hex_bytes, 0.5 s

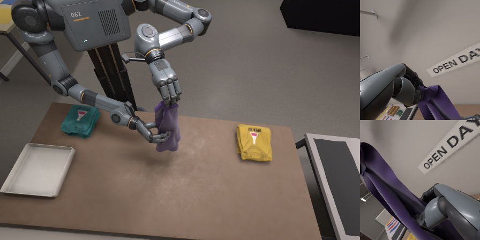R -5 668 326, 97 10 21, 21 0 -98, 13, tips 17 32 124, 25 61 124, 6 61 124, -14 62 121. L -9 473 338, 24 85 -47, -43 53 73, 0, tips 17 -45 120, 25 -59 124, 6 -58 123, -13 -54 121. Base. Camera 1085, 6 87 49, 100 -7 0

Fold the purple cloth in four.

8048027FE8AC7FC7EDDDA8008008008008008008008008008008008007B08148AB800800800FFF800800800800800800800800800800800800800800800
